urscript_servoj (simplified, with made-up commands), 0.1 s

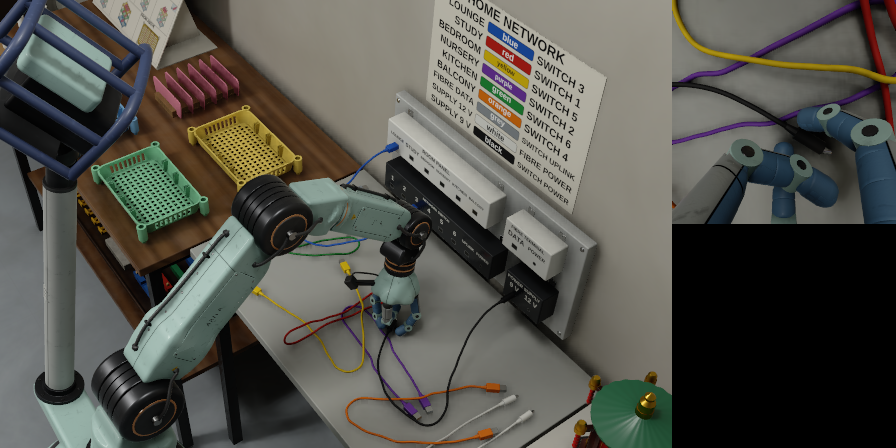R joints -2 30 87 -8 62 -24, 487 -8 18, -19 -12 -97, 84 50 -23, 31, tips 0 29 102, 18 10 146, -19 10 147. Torso joints 114. Base. Camera -269 -919 1465, 40 59 -70, 83 -56 1
servoj([-0.0392, 0.5173, 1.5267, -0.1347, 1.0871, -0.4246])
rq_move(199)
set_thumb([0.000, 0.029, 0.102])
set_index([0.018, 0.010, 0.146])
set_middle([-0.019, 0.010, 0.147])
set_torso([0.114])
set_base([0.000, 0.000, 0.0000])

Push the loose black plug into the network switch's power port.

servoj([-0.0387, 0.5233, 1.5295, -0.1373, 1.0792, -0.4228])
rq_move(200)
set_index([0.019, 0.010, 0.146])
set_middle([-0.018, 0.010, 0.147])
set_base([0.000, 0.000, -0.0001])
